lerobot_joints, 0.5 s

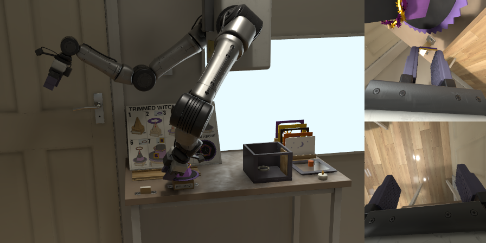R joints 52 -1 -10 72 3 -93 10, 725 -170 410, 50 0 -87, 0 -100 0, 94. L joints 43 39 -115 112 -14 -46 -45, 287 85 82, 42 -46 -78, -6 84 -54, 24. Torso joints 601. Base. Camera 399 1548 628, -11 -97 -23, -99 13 -3
{"right_j1.pos": 51.7, "right_j2.pos": -0.9, "right_j3.pos": -9.8, "right_j4.pos": 71.6, "right_j5.pos": 2.8, "right_j6.pos": -93.1, "right_j7.pos": 9.8, "right_grip.pos": 100, "left_j1.pos": 42.9, "left_j2.pos": 38.7, "left_j3.pos": -115.1, "left_j4.pos": 112.4, "left_j5.pos": -14.4, "left_j6.pos": -46.0, "left_j7.pos": -45.1, "left_grip.pos": 25, "t1.pos": 600.9, "forward.pos": 0.0, "left.pos": 0.0, "turn_left.pos": 0.0}

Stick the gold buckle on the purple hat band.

{"right_j1.pos": 51.7, "right_j2.pos": -0.9, "right_j3.pos": -9.8, "right_j4.pos": 71.6, "right_j5.pos": 2.7, "right_j6.pos": -93.1, "right_j7.pos": 9.8, "right_grip.pos": 100, "left_j1.pos": 40.2, "left_j2.pos": 39.4, "left_j3.pos": -110.5, "left_j4.pos": 115.0, "left_j5.pos": -2.7, "left_j6.pos": -49.8, "left_j7.pos": -36.5, "left_grip.pos": 21, "t1.pos": 600.9, "forward.pos": 0.0, "left.pos": 0.0, "turn_left.pos": 0.0}
